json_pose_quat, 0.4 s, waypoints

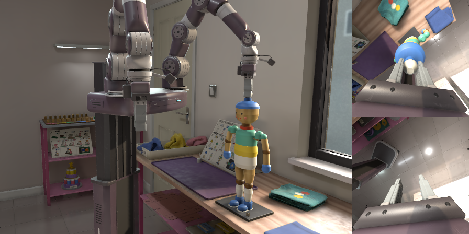R 305 -394 447, 0 0 -100, 68 -73 0, 45. L 418 187 506, 0 0 -100, 21 -98 1, 35. Base. Camera 856 -1091 606, -52 84 -15, 85 53 1
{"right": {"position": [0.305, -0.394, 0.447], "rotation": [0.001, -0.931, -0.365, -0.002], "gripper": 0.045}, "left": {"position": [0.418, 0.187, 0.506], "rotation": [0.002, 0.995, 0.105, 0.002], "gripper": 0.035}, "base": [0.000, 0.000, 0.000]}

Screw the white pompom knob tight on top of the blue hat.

{"right": {"position": [0.306, -0.393, 0.447], "rotation": [-0.002, -0.929, -0.369, -0.002]}, "left": {"rotation": [0.002, 0.995, 0.102, 0.001], "gripper": 0.046}}
